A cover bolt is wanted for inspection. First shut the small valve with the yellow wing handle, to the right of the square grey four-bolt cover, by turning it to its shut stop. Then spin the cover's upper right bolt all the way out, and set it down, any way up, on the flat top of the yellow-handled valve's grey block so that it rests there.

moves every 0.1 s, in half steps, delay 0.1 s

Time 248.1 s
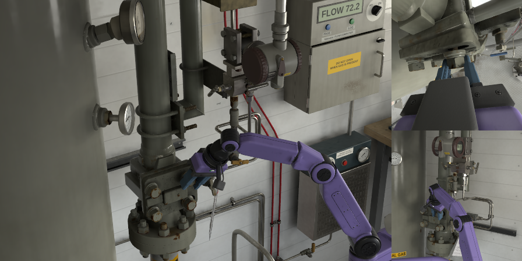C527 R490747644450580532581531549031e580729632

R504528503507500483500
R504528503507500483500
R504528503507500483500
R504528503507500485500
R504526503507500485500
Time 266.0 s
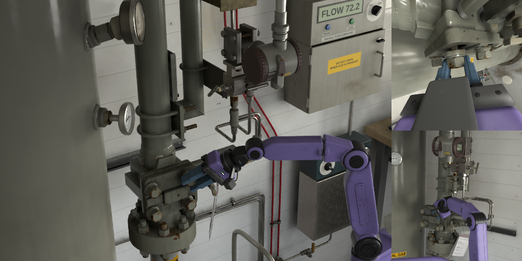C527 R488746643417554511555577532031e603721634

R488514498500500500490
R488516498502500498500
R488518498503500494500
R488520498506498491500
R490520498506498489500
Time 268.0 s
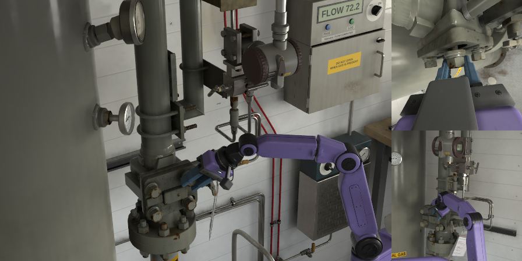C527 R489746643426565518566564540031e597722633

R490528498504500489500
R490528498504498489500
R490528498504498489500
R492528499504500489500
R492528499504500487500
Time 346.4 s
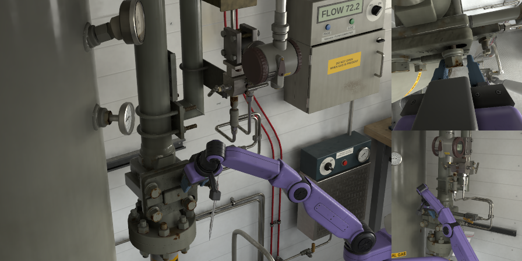C527 R492748645470577556586496551043e564740627

R496498497497500506500
R495498495479500514500
R494494497463498526500
R494494497461498536500
R495496495466498541500
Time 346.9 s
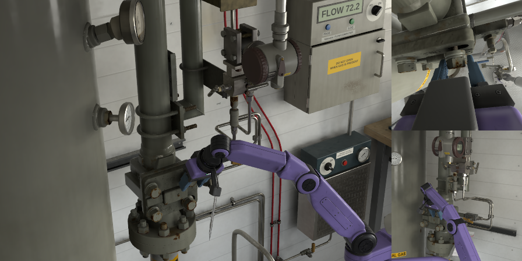C527 R490747645457580541585519550043e577730632

R495498495470498543500e594458509
R495498495472498544500
R495498495472496542500
R494498497472496540500
R496498497477498536500
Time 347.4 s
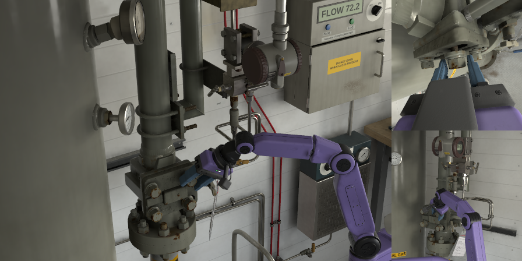C527 R489746643426565518566564539043e599721634

R496498497483498527500
R498498500489500514500
hold
hold
hold
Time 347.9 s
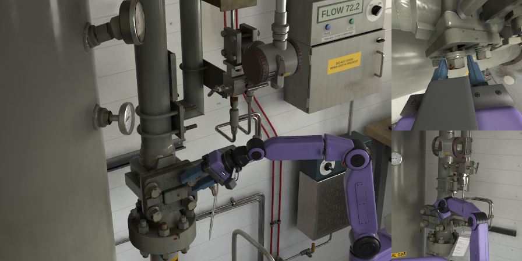C527 R489745643416553511554578531043e604720635

R498502500502498500486
hold
R498500498500500500500
hold
hold
hold
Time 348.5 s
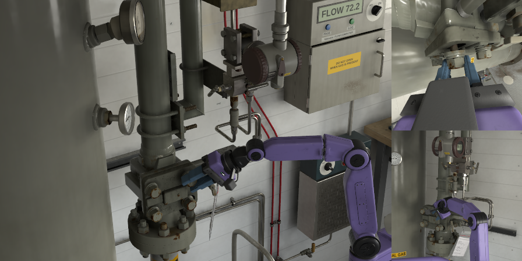C527 R488746643416553511554578532031e603720635

R498502502
R492506499
R491510496
R491512496
R491514496500500500490
R491514496500498500490
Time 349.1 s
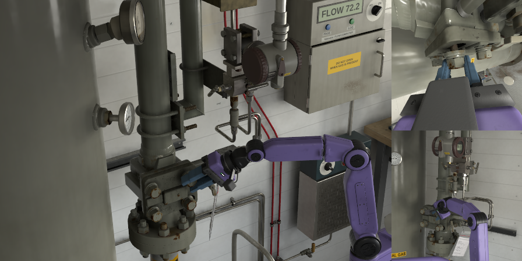C527 R488746643416553512554578532031e603720634

R491516496498498500490
hold
R491516496500498498500
R491516496501498494500
R491518496503498492500
R490518498504500491500
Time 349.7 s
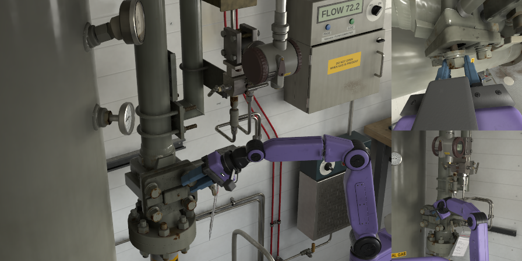C527 R488746643417554512554577533031e603721634

R490518498506500489500
R490518498504500489500
R491520496504500491500
R491520496504498491500
R491520496504498491500
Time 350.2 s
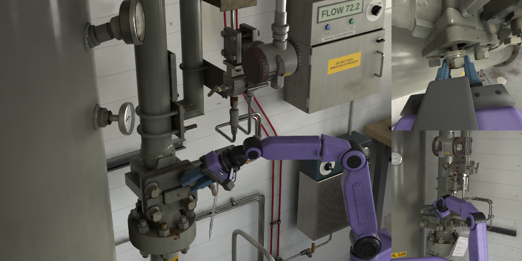C527 R488746643420559515560572536031e600721634

R491520496504500491500
R491522496503500492500
R491522496503498492500
hold
hold
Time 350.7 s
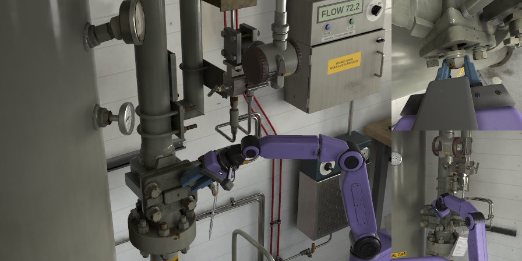C527 R488746643423562516563568537031e599721634

R491524496501500494500
R491524496503500492500
hold
R491526496503498492500
R491526496504498491500
hold
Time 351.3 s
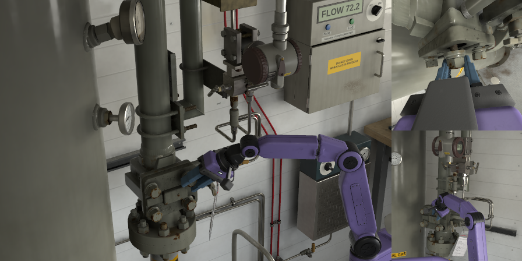C527 R489746643424563517564567538031e598722634

R491526496504498491500
R491528496504500489500
hold
R491528496504500489500
R491528496504500489500
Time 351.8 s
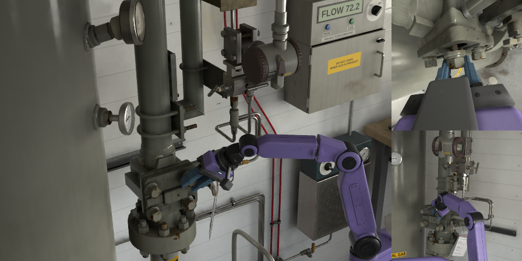C527 R489747643426564518565565539031e597722634

R491528496504498489500
R492528497506498489500
R492528497506500487500
hold
R492528497504498487500
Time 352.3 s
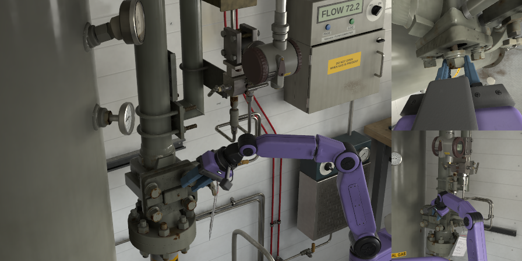C527 R489747643427566519567563540031e596722634

hold
R492528497506500487500
R492528497507500485500
hold
R492530499507498485500
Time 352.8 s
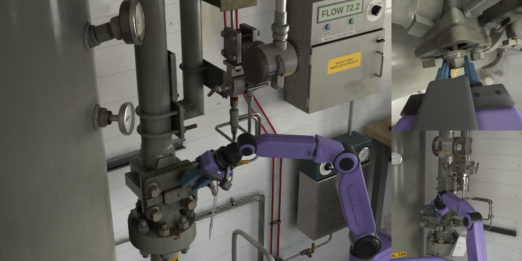C527 R489747643429567520568561541031e595722634

hold
R492530499507500485500
R494530499507500485500
R494530499507500485500
R494530499507500483500
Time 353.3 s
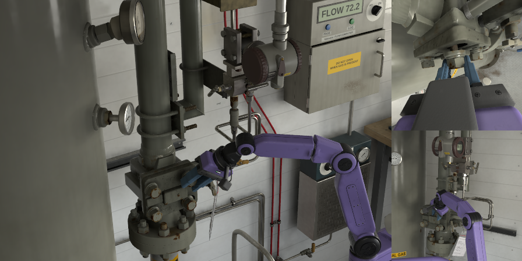C527 R489747643430568521570559542031e594723634

hold
R494530499507500485500
R494530499507500483500
hold
R494530499507500485500
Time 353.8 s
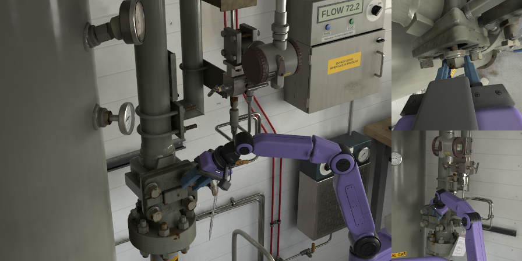C527 R489747643432570522571555543031e593723634

R494530499507500483500
hold
R494530499507500485500
R496530499507500485500
R496530499507500485500
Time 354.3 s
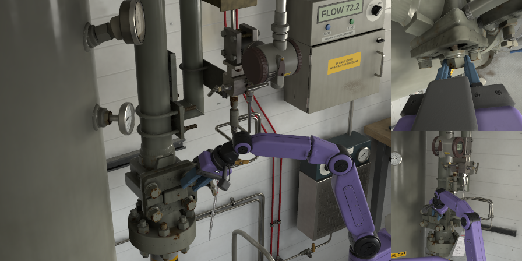C527 R489747643434572523573553544031e592723634

R496530499507500485500
R496530499507500485500
R496530499507500485500
R496530499507500485500
R496532499505500485500
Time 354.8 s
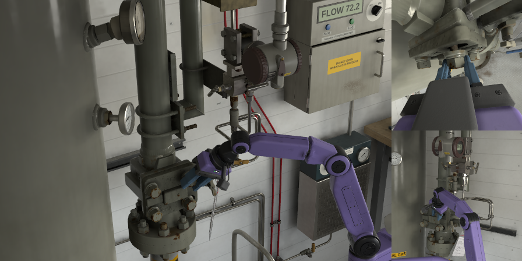C527 R489747643437574525575549545031e589724633

R496530499505500485500
R496530499507500485500
R498528500507500485500
R498528502507500485500
R498526502507500485500
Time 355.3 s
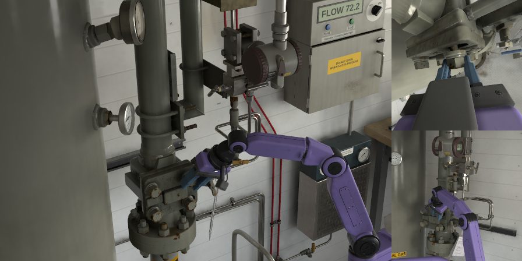C527 R489747643440576527577544546031e587725633

R498526502504500487500
hold
hold
R498522502502500490500
R498520502504500487500
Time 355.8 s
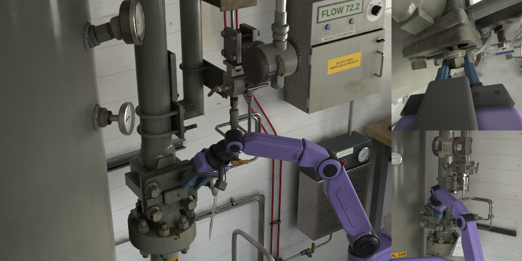C527 R490747644445578530579538547031e583727633

R499516504507500485500
R499514504507500483500
R499514504509500483500
R499514504509500483500
R501516504511502484500
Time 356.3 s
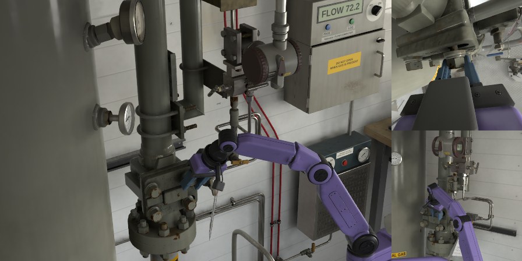C527 R490747644454582535583525550031e575731632

R501516506513502486500
R501516506514502488500
R501516506516502489500
hold
hold
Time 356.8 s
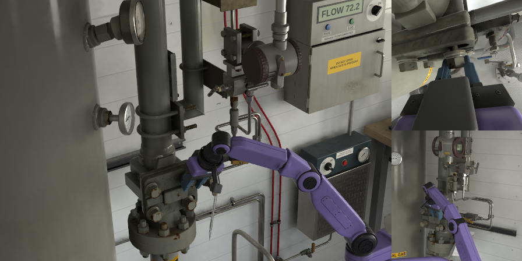C527 R491748644463582543585512551031e569735630

R499508504
R498504502505502497512
R498502502
hold
hold
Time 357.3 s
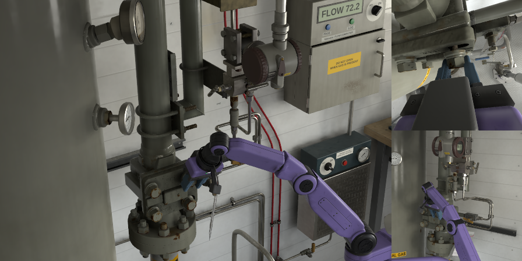C527 R491748644464582544585511551031e568736630

hold
hold
R500500498500500502500
R498496498485498516500
R496494497470498529500
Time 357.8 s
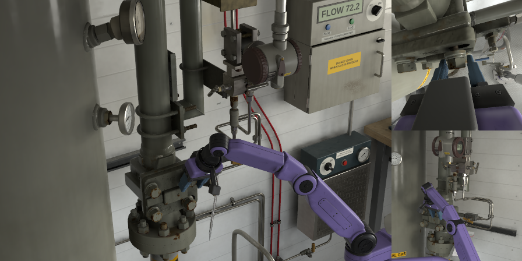C527 R490748644462582543585513551043e571733631

R497494495469498537500
R495496495472498542500
R497496495474500542500
R496496497474500542500
R494496497474500542500
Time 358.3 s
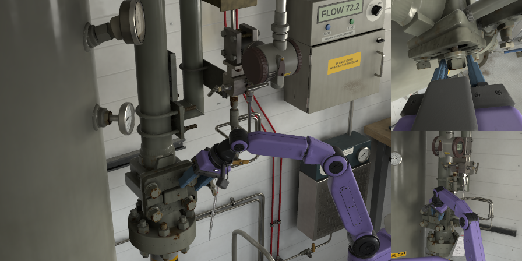C527 R489746643432571521572556542043e595722634

R496496497476500542500
R497496495476498542500
R496496497476498540500
R496496501479500535500
R496496499483500527500
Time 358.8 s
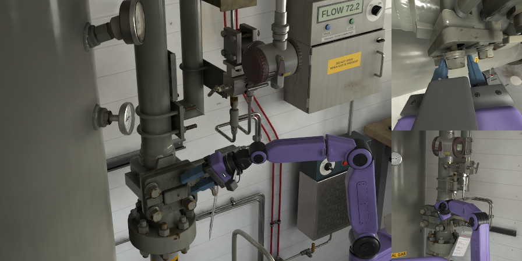C527 R488746643410542507543587526043e608720636

R498496500491500515500
hold
hold
hold
R498502498500500500487
hold
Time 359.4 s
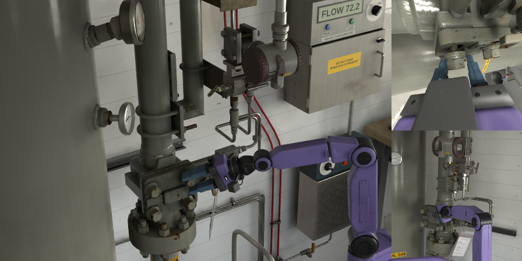C527 R488745643406534505534592520043e608720636

R500500500
hold
hold
hold
R498502502
R492504497500500502500
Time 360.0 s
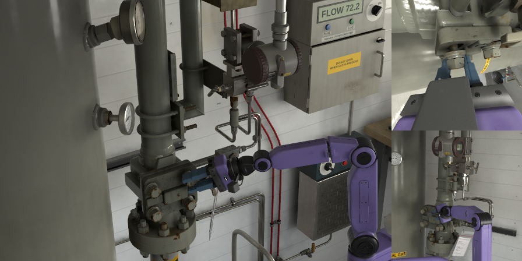C527 R488745642406534505534592520032e608720636

R489506496497500504490
R487510494498500502490
R487512494500500500490
R487512494500500498500
R487514494501498494500
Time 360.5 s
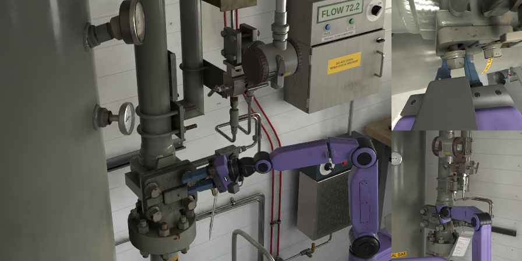C527 R487745642405531506532593519031e608720636

R485516493503498492500
R485518493503500492500
R485518493503500492500
R485520493506498491500
R483520491506498489500
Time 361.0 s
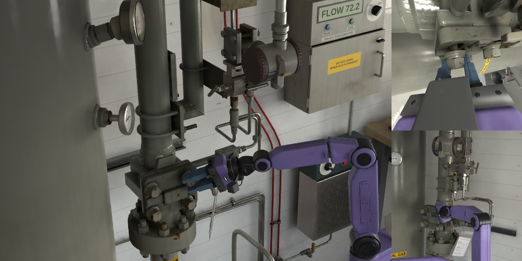C527 R488745642406534506535591521031e608720635

R483522491506500489500
R483522491506500489500
R483522491506498489500
R483522491506498487500
R483522491506498487500
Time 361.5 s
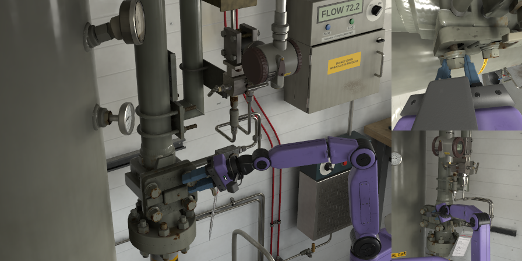C527 R488745642408538507538590523031e607720635

R483522491506498487500
R485522491506498487500
R485522491506498487500
R485522491506500487500
R485524491506500487500
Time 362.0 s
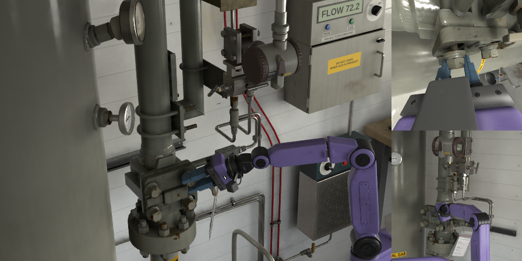C527 R488745642409540508541588524031e607720634

R485524491506498487500
R485524491507498485500
hold
R485524491509498485500
hold
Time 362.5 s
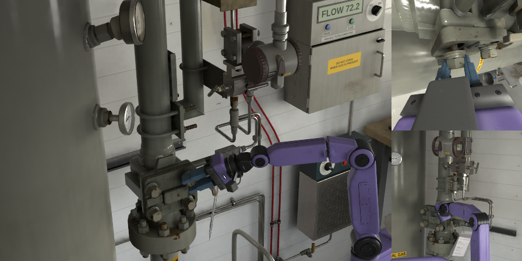C527 R488745642410542508543587526031e606720634

R487524492509500485500
hold
R487524492507498485500
R487524494507498485500
R487524494509498485500
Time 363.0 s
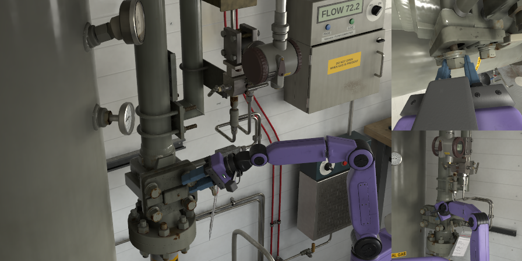C527 R488746642411545509546585527031e606720634

R487524494509498485500
R487524494509498485500
R487526494509498485500
hold
R487526494507500485500
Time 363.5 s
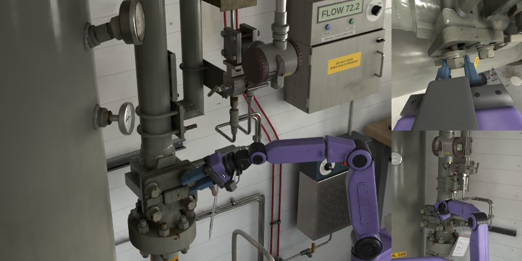C527 R488746642413548510549582529031e605720634

R489526494509500485500
hold
R489526494506500487500
R489526494506500487500
R489526494506500487500
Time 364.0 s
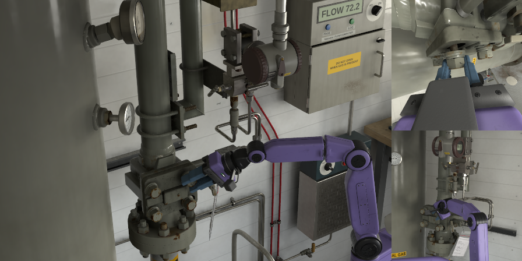C527 R488746643415552511552579531031e604720634

R489526494506500487500
R489524494506500489500
R491524494506500489500
R491524494506500489500
R492522497506500487500
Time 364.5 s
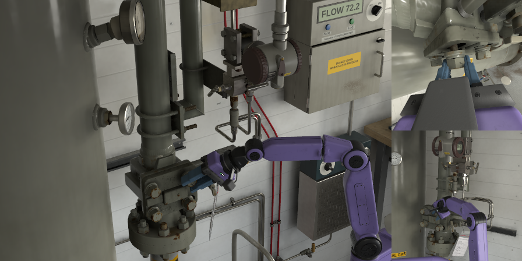C527 R488746643418556513557575534031e602721634

R494520497506500487500
R494518497507500485500
R496514499507500485500
R496512499506500489500
R496512499
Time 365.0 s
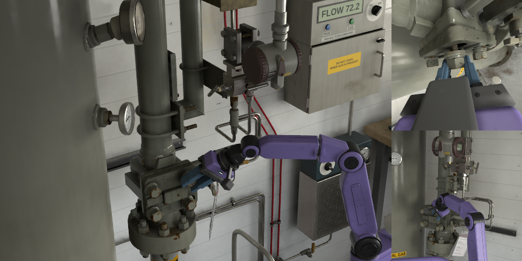C527 R489746643423562516563568538031e599721634

hold
hold
R496512499503500494500
R496516499506500489500
R498518500509500483500
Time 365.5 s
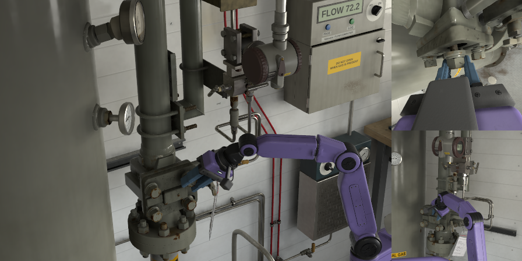C527 R489747643427566518567563540031e596722634

R498520500512500480500
R498522500509500481500
R498522500507500485500
R498522500506500487500
R498524500506500489500
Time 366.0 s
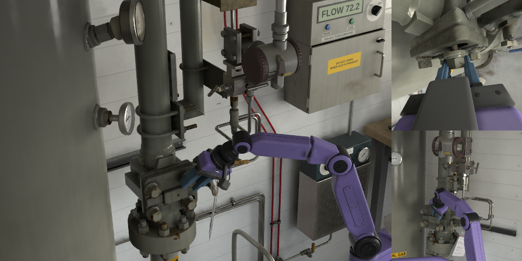C527 R489747643435573523573552544031e591724633

R498524500504500491500
R498526500504500491500
R498526500506500489500
R498528500506500489500
R498528500506500489500
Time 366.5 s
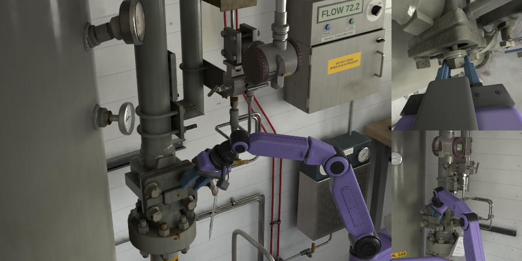C527 R489747643438574525575548545031e589724633

R498528500506500487500
R498528500506500487500
R498528500506500487500
R498528500506500487500
R500528500506500487500
